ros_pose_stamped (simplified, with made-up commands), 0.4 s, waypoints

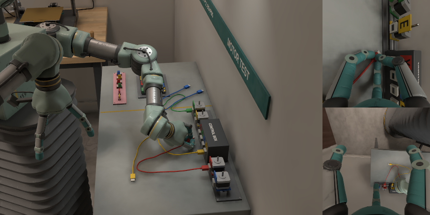R 381 -245 296, 0 0 -100, 0 100 0, 142, tips 0 -82 147, 71 41 147, -71 41 147. L 599 211 14, 30 71 -64, 25 59 77, 7, tips 0 5 145, 14 -4 145, -14 -4 145. Base. Camera 925 -912 914, -30 78 -55, 93 36 -1
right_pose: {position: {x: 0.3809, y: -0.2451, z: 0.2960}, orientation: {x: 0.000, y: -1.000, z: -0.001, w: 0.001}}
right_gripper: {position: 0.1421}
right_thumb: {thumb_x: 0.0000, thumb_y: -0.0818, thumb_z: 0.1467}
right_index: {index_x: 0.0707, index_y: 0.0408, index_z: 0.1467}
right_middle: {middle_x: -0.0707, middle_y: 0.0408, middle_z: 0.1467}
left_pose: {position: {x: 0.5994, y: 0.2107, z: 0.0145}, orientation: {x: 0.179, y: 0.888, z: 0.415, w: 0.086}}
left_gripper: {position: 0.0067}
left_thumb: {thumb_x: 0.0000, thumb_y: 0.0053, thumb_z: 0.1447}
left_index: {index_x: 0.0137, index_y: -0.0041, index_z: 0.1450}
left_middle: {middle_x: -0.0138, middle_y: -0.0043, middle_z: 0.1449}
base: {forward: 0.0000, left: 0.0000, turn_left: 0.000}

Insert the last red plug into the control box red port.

right_pose: {position: {x: 0.3809, y: -0.2444, z: 0.2961}, orientation: {x: 0.000, y: -1.000, z: 0.000, w: 0.001}}
left_pose: {position: {x: 0.5933, y: 0.2081, z: 0.0239}, orientation: {x: 0.180, y: 0.888, z: 0.415, w: 0.084}}
left_gripper: {position: 0.0000}
left_thumb: {thumb_x: 0.0000, thumb_y: -0.0009, thumb_z: 0.1417}
left_index: {index_x: 0.0005, index_y: -0.0008, index_z: 0.1392}
left_middle: {middle_x: 0.0003, middle_y: -0.0010, middle_z: 0.1383}
base: {forward: -0.0002, left: 0.0004, turn_left: 0.000}
